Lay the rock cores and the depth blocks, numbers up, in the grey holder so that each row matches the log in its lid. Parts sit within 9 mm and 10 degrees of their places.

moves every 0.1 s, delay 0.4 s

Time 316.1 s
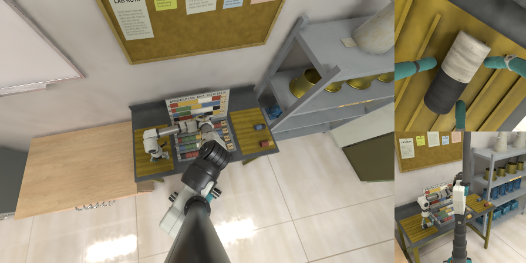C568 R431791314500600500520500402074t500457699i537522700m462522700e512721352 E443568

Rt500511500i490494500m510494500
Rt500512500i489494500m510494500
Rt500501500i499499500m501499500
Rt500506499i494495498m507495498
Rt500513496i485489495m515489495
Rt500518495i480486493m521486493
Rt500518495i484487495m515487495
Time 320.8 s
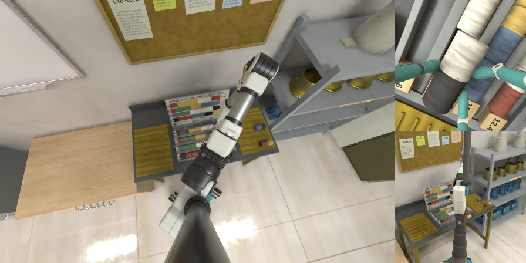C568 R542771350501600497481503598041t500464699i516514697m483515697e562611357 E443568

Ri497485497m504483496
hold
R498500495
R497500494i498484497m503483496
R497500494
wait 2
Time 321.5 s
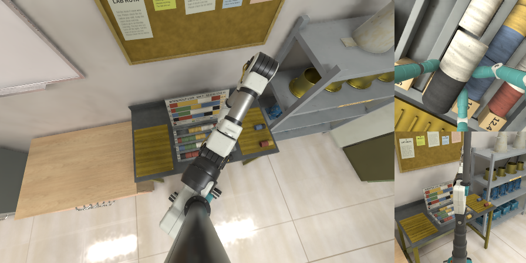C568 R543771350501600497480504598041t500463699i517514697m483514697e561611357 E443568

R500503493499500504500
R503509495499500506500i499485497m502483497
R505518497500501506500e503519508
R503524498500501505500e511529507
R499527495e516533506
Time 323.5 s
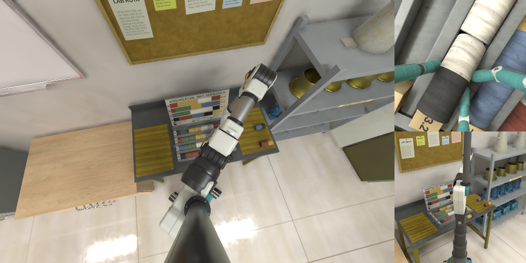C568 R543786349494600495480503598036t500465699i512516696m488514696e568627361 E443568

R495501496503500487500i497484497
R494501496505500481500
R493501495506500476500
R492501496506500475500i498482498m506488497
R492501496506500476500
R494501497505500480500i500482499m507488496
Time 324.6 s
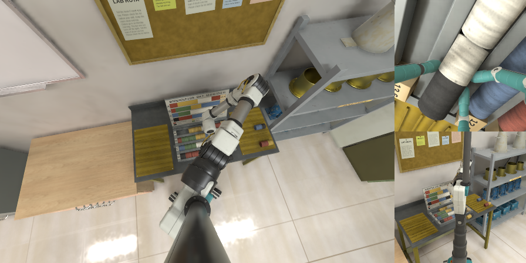C568 R542786348536593504482502598036t500464699i511515695m487514697e568650364 E443568

R501488497499500504500i503482499m505487496
R502483497498500510500
R504479497496500516500
R505477497495500521500i499482497m501488498
R505478498495500522500
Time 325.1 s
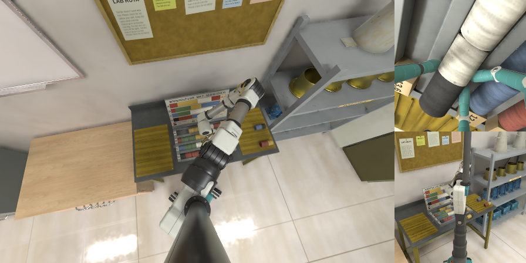C568 R542786348541591506482502598036t500464699i512515696m488515697e568653365 E443568

R505480499496500521500m499488498e504443478
R504483500497500517500e501458482
R503487500498500513500
R501491500498500509500m498487498
hold
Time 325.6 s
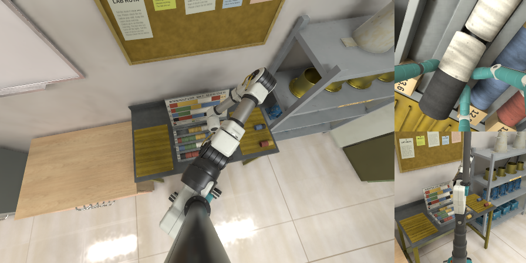C568 R542778347516599500481503598036t500463699i515513697m490514696e571625357 E443568

R499497499
R499498497500500500500
hold
Ri499483497m497487499
hold
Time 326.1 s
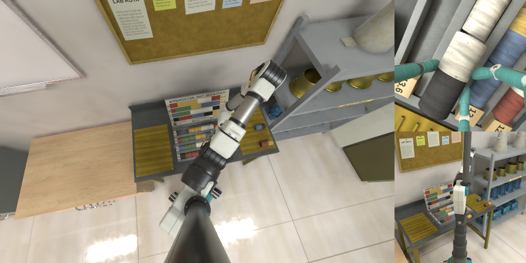C568 R542774348501600497481503598036t500463699i514513697m489514696e571617354 E443568

hold
hold
R500498498
Ri500484497m497486499
hold
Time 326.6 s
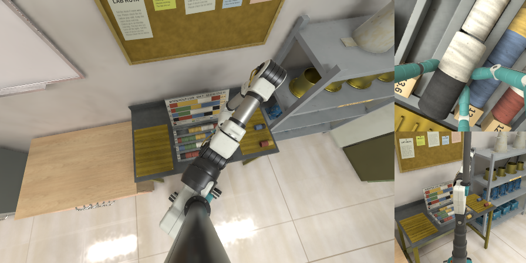C568 R542774348500600497481503598036t500463699i514513697m489513696e571617354 E443568

hold
R499499495498500503500
R500499497498500506500m496486498
R502499499498500508500e507499494
R502500502499500509500
R502501501499500509500
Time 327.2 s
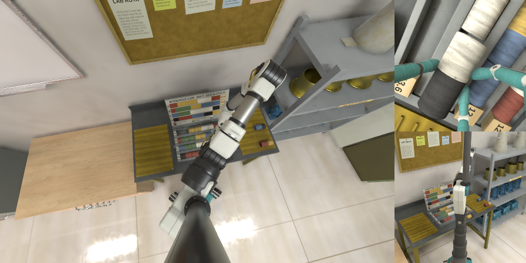C568 R543774348500600497481503598036t500462699i514513697m488513697e570616354 E443568

R501502499499500510500
R498502498499499510500e557526454
R497502498499499509500e553530453
R498500499499499508500e551535448
R498500499498500507500e551543442
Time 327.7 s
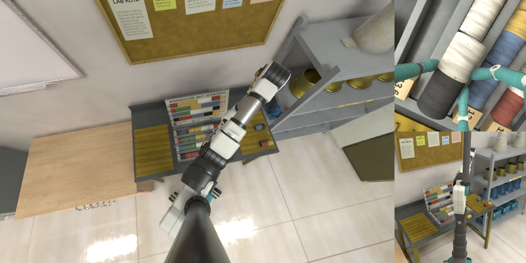C568 R543775348490599494480504598036t500462700i513513696m488513696e575616349 E443568

R499500500499500507500e550553434
R499503500499500507500e545567430
R498507499499500506500e533567440
R496510498t500524494i502485498e518553463
R497509499e508537480
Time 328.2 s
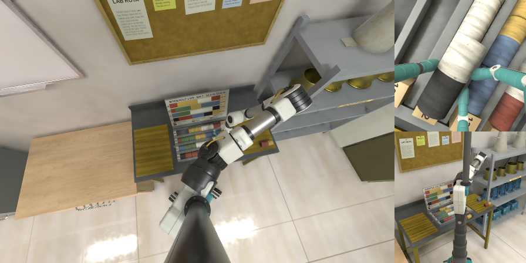C568 R542775348476597492479503598036t500462700i513513696m487512696e601631323 E443568

R501505502e506533480
R503502502e505531478
R503500500e503523484
R500500499500500498500e500509499
R496500500500500494500e497493518
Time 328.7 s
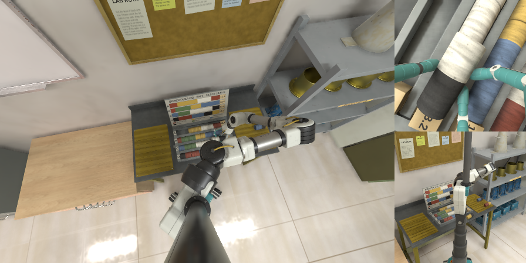C568 R542779348470595491479503598036t500462699i513513696m487512696e610651306 E443568

R494501500501500491500e492484533
R494503499502500490500e489481539
R494506499502500491500e489485537
R495510498
R497513499
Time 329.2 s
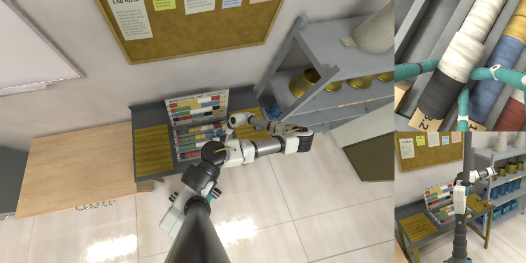C568 R543780349472596491479503598036t500462699i513513696m488512696e611656303 E443568

R499512499
R499508499
hold
hold
hold
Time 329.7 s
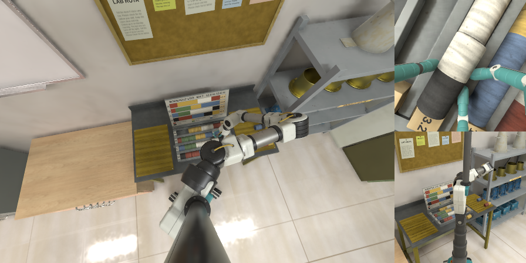C568 R542785349482598493479503598036t500462699i513513696m487512696e607651316 E443568

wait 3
R498497500
R498497501
hold
R499498500
hold
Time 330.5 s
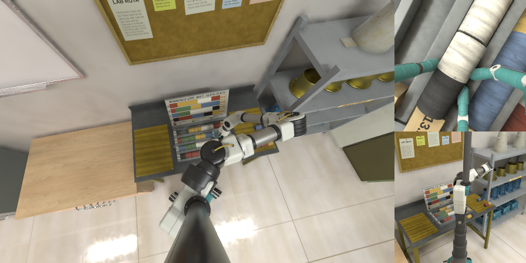C568 R542788349482598493480503598036t500462699i513513696m487512696e606652318 E443568

hold
R499499499t500515497i499494499m499495500
R499499498t500503500i500499500m500499500
Rt500499500i501500500m499500500
Rt500498500i502500500m498500500
Rt500499500i503500500m497500500
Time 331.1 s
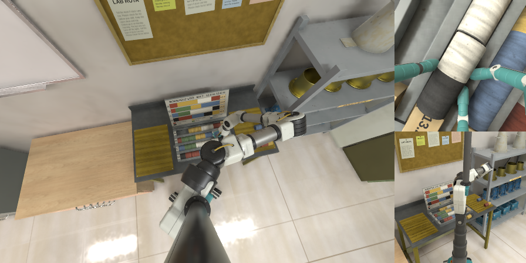C568 R542787349482598493480503598036t500462699i513513696m487512696e606652318 E443568

R499498498t500498500i503501500m497501500
R500492499t500493500i512505502m488505502
R501485500t500491500i519508503m480508503
R504471502t500494500i518507502m482507502e505487484
R504461502t500499500m489504501e507482477
